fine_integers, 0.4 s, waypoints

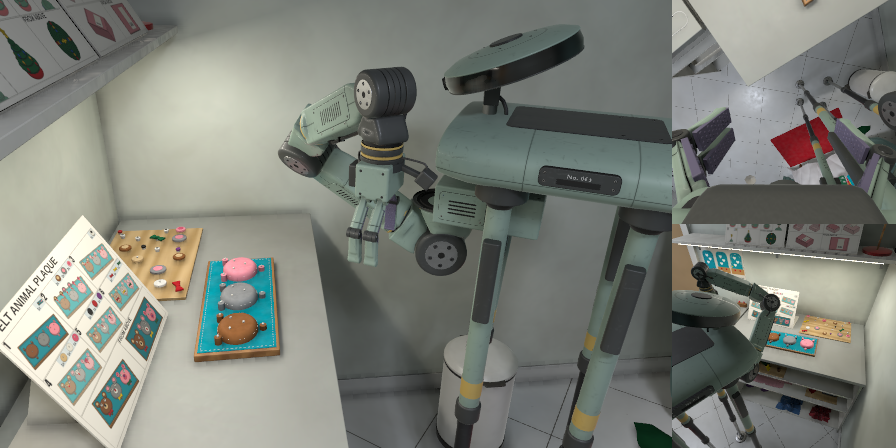R 259 330 346, 0 0 -100, 0 -100 0, 120. Base. Camera 12 1075 752, 36 -83 -43, -92 -40 1
25903,32977,34608,31408,14,75,11994,0,0,0

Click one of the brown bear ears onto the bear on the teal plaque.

26166,32951,34546,31415,6,-6,11997,9886,-739,-819
